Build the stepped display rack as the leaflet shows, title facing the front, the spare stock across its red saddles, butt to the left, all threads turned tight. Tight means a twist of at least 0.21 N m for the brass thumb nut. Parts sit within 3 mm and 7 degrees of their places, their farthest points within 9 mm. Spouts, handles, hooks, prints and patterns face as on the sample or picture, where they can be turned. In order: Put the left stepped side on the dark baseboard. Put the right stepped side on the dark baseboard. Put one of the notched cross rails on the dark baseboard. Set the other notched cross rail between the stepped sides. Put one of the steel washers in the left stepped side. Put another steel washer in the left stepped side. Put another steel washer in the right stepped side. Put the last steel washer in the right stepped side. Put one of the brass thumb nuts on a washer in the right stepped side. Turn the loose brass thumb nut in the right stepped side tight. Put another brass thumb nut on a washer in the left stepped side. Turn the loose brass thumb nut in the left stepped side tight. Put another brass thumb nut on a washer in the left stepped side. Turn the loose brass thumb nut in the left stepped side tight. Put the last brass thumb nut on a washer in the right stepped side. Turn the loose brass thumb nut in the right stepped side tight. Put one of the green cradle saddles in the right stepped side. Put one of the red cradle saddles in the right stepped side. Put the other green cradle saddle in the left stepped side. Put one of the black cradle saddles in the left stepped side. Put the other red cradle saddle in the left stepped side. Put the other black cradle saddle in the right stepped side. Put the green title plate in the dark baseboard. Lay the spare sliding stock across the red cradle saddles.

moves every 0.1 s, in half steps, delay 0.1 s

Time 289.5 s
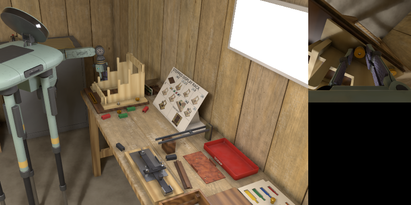C529 R418750773510599490540505592035e328696746

R500500500495468503500
R500500500500508500500
R500500500505556495500
R500500500510592490500
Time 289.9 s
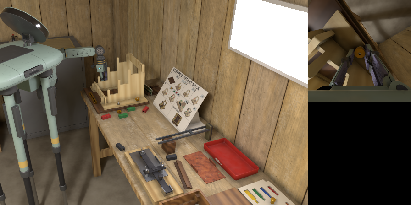C529 R418750773510599490528507596028e329694745

R500500500513608488500e499530506
R500500500513610488495
R500500500511608488500
R500500500511608488500
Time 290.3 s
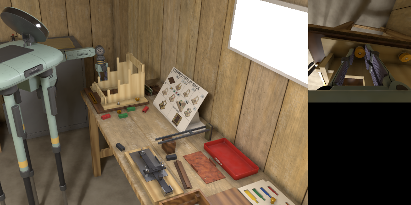C529 R418750773510599490588496547028e329699746

R502500500511610488500
R502500500513612488500
R500500500511610486500
R500500500511610486500
